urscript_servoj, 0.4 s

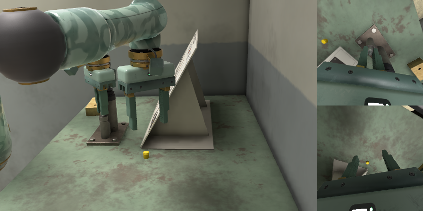R joints 123 89 -113 122 -125 112 -87, 362 -425 146, -1 0 -100, -99 13 1, 62. L joints 81 -16 -79 77 114 -126 -50, 383 -157 98, 0 0 -100, 7 100 0, 14. Torso joints 307. Base. Camera -6 -985 400, 55 78 -31, 81 -59 -5
servoj([2.1509, 1.5598, -1.9807, 2.1218, -2.1826, 1.9498, -1.5132]) # right
rq_move(110) # right
servoj([1.4094, -0.2806, -1.3857, 1.3404, 1.9861, -2.1910, -0.8797]) # left
rq_move(223) # left
set_torso([0.307])
set_base([0.000, 0.000, 0.0000])

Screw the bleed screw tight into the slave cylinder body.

servoj([2.1506, 1.5601, -1.9810, 2.1214, -2.1826, 1.9489, -1.5132]) # right
servoj([1.5235, -0.2639, -1.5056, 1.3442, 2.0312, -2.0117, -0.1042]) # left
rq_move(200) # left
set_base([0.000, 0.000, 0.0003])
